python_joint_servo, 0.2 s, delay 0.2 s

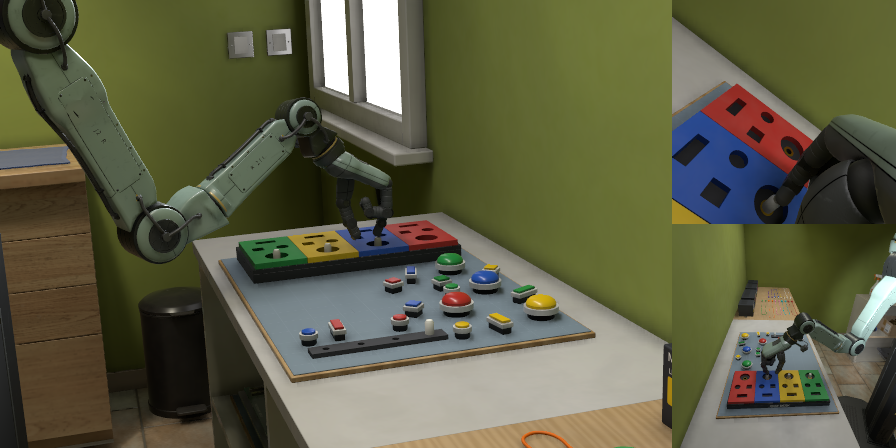R joints -38 18 106 -11 -88 16, 560 349 83, 1 1 -100, 94 33 1, 11, tips 20 34 149, 21 77 150, 8 52 90, -13 48 79. Torso joints 611. Base. Camera 678 -1611 572, -9 97 -24, 100 8 -5
arm.servo_j([-0.666, 0.318, 1.844, -0.199, -1.531, 0.277])
arm.gripper.move(0.011)
arm.move_thumb(0.020, 0.034, 0.149)
arm.move_index(0.021, 0.077, 0.150)
arm.move_middle(0.008, 0.052, 0.090)
arm.move_ring(-0.013, 0.048, 0.079)
torso.move(0.611)
base.move(0.000, 0.000, 0.000)

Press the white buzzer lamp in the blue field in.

arm.servo_j([-0.659, 0.302, 1.795, -0.195, -1.481, 0.282])
arm.gripper.move(0.012)
arm.move_thumb(0.020, 0.034, 0.148)
arm.move_index(0.020, 0.080, 0.150)
arm.move_middle(0.008, 0.052, 0.089)
arm.move_ring(-0.013, 0.049, 0.079)
torso.move(0.610)
